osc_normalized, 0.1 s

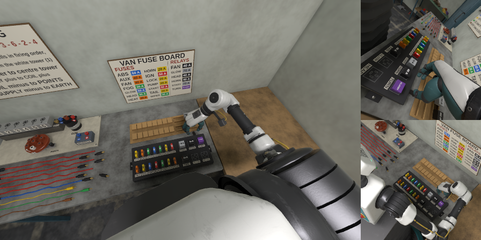R 366 -254 86, -1 -3 -100, 21 98 -3, 37, tips 15 22 124, 24 73 126, 6 73 126, -10 40 66, -22 39 60. Base. Head -25 55. Camera 56 -36 720, 52 -24 -82, -42 -91 0

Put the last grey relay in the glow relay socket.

[0.135, -0.022, -0.007, 0.011, -0.003, 0.000, 0.27, 0.000, 0.000, 0.000, 0.000, 0.000, 0.000, 0.000, 0.000, 0.000, 0.000, 0.000, 0.000, 0.000, 0.000, 0.000, 0.000, 0.000, 0.000, 0.000, 0.000]
